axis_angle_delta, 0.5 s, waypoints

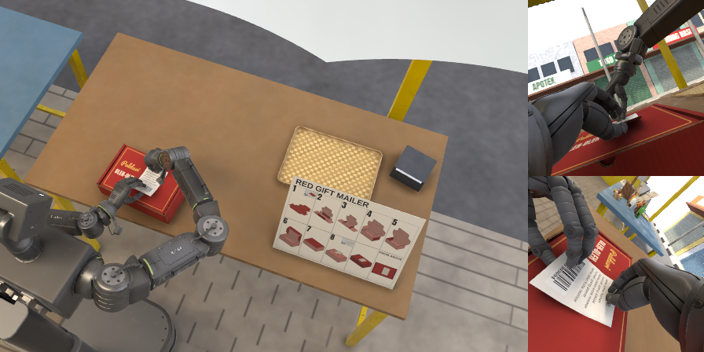R 522 -15 892, 0 4 -100, 14 99 4, 0, tips 15 34 104, 17 46 105, 3 46 105, -11 47 102, -23 49 92. L 431 -20 908, 72 -37 -59, -67 -11 -74, 16, tips 13 -24 104, 18 -54 106, 3 -53 105, -10 -54 102, -24 -55 91. Base. Camera -116 -658 2533, 43 16 -89, 43 -90 4

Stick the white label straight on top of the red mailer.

right position: 0.1 -0.1 -0.7; rotation: -0.84 0.40 0.38 0.1; gripper: 0.8; thumb: -1.0 -0.7 0.2; index: 0.1 0.1 0.1; middle: 0.0 0.3 0.1; ring: 0.0 0.1 0.0; little: 0.0 0.1 0.0
left position: 0.2 0.0 -0.2; rotation: 0.34 0.93 0.12 0.1; gripper: 1.7; thumb: 0.0 0.0 0.0; middle: 0.0 0.0 0.0; ring: 0.0 0.1 0.0; little: -0.1 0.0 0.0
base: 0.0 0.0 0.0
